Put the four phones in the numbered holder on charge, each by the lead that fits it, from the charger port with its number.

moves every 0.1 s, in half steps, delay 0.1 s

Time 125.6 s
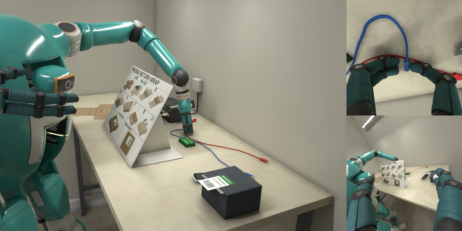C519 R441533387554509584580527446127t500425646i512574647m488574647e370583369 L520622564520598500502500600019t500519630i512483630m488482631e458522600

hold
Li500497503
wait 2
L505498503500498510500t500500499
L507494506499496522500i500496504
L507496504501496523500
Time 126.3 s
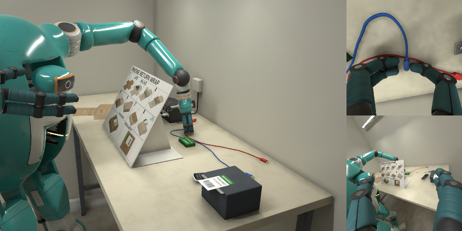C519 R441533387554509584580527446127t500425646i512574647m488574647e370583369 L521621565517599500501500600019t500519630i512482631m488482631e459523599

L506498501500498518500i500501500
L502500500500498510500i500502498
Lt500500501
hold
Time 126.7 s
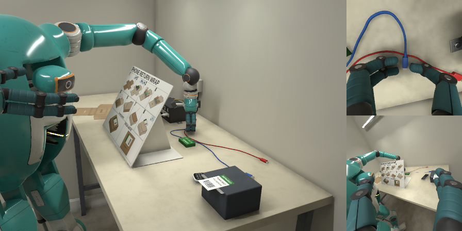C519 R441533387554509584580527446127t500425646i512574647m488574647e370583369 L521621565504600500499500600020t500519629i512481632m488482631e463525595

Lt500496500i500505499m500504500
Lt500495500i500506500m500505500
Lm500505500
Lt500497500i500505500m500505500
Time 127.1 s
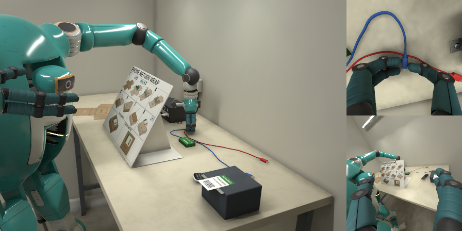C519 R441533387554509584580527446127t500425646i512574647m488574647e370583369 L521621565504600500499500600012t500515629i512486631m488486631e463525595

Lt500497500i500505500m500505500
Lt500497500i500505500m500505500
Lt500496500i500505500m500505500
Lt500500499i500501499m500501499
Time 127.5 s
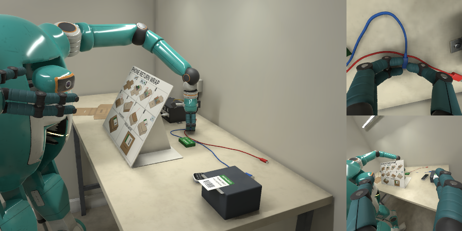C519 R441533387554509584580527446127t500425646i512574647m488574647e370583369 L521621565504600500499500600005t500513630i512491631m488491631e463525595

Lt500498498i500502498m500502498
Lt500496496i500504497m500504497
Lt500495497
Lt500494497i500505498
